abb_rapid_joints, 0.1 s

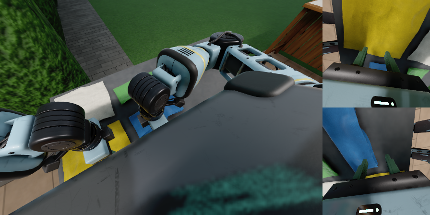R joints 104 29 -85 136 80 -97 16, 309 -86 885, 0 0 -100, -100 0 0, 50. L joints 106 30 -86 134 81 -95 13, 324 86 887, 1 -1 -100, 100 0 1, 50. Torso joints 398. Base. Head -31 61. Camera 174 -33 1284, 42 -25 -87, -52 -85 0
T_ROB_R: MoveAbsJ [103.8,29.2,-85.1,135.9,80.3,-97.3,15.8], vmax, fine, tool0;
T_ROB_R: g_MoveTo 50.4;
T_ROB_L: MoveAbsJ [106.0,29.9,-86.1,133.7,81.1,-95.3,12.7], vmax, fine, tool0;
T_ROB_L: g_MoveTo 49.6;
Set_torso [397.5];
Set_base [0.0,0.0,0.0];
Set_head [-31.3,60.8];

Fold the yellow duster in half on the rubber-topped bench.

T_ROB_R: MoveAbsJ [103.8,29.1,-85.1,135.8,80.3,-97.3,15.8], vmax, fine, tool0;
T_ROB_L: MoveAbsJ [106.0,30.0,-86.1,133.7,81.1,-95.2,12.6], vmax, fine, tool0;
Set_base [0.0,9.0,0.0];
